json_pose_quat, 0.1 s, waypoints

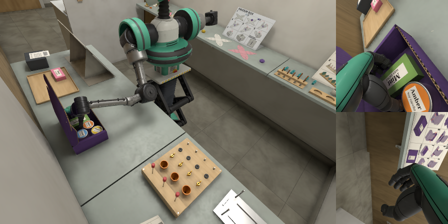R 437 -189 908, 80 12 -59, -25 95 -16, 44, tips 15 17 124, 21 76 125, 4 76 126, -13 77 121, -28 79 109. L -39 622 851, 2 24 -97, -100 4 -1, 79, tips 15 -2 124, 21 -92 126, 4 -99 125, -13 -92 122, -27 -90 109. Base. Camera -716 704 1574, 45 -51 -73, -66 -74 11
{"right": {"position": [0.437, -0.189, 0.908], "rotation": [0.453, -0.151, 0.878, -0.012], "gripper": 0.044, "thumb": [0.015, 0.017, 0.124], "index": [0.021, 0.076, 0.125], "middle": [0.004, 0.076, 0.126], "ring": [-0.013, 0.077, 0.121], "little": [-0.028, 0.079, 0.109]}, "left": {"position": [-0.039, 0.622, 0.851], "rotation": [0.091, -0.688, 0.715, 0.079], "gripper": 0.079, "thumb": [0.015, -0.002, 0.124], "index": [0.021, -0.092, 0.126], "middle": [0.004, -0.099, 0.125], "ring": [-0.013, -0.092, 0.122], "little": [-0.027, -0.090, 0.109]}, "base": [0.000, 0.000, 0.000]}

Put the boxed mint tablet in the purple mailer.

{"right": {"rotation": [0.454, -0.147, 0.878, -0.011], "gripper": 0.045, "thumb": [0.015, 0.016, 0.124], "index": [0.021, 0.075, 0.125], "middle": [0.004, 0.076, 0.125], "ring": [-0.013, 0.077, 0.122]}, "left": {"position": [-0.044, 0.619, 0.876], "rotation": [0.087, -0.688, 0.716, 0.081], "gripper": 0.077, "middle": [0.004, -0.094, 0.126], "little": [-0.028, -0.094, 0.107]}, "base": [0.001, 0.001, -0.001]}
